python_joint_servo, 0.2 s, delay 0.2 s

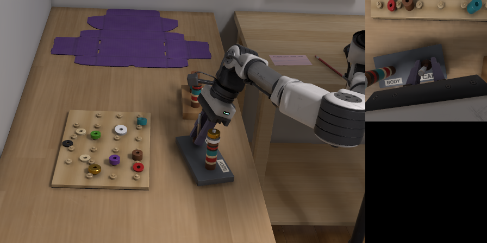R joints -76 102 88 139 106 81 -91, 640 71 41, 38 17 -91, 42 -91 1, 25. Torso joints 581. Base. Camera 570 1344 866, 7 -85 -52, -99 -12 6
arm.servo_j([-1.330, 1.784, 1.538, 2.426, 1.842, 1.420, -1.590])
arm.gripper.move(0.025)
torso.move(0.581)
base.move(0.000, 0.000, 0.000)

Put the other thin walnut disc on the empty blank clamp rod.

arm.servo_j([-1.328, 1.773, 1.563, 2.429, 1.868, 1.413, -1.598])
arm.gripper.move(0.040)
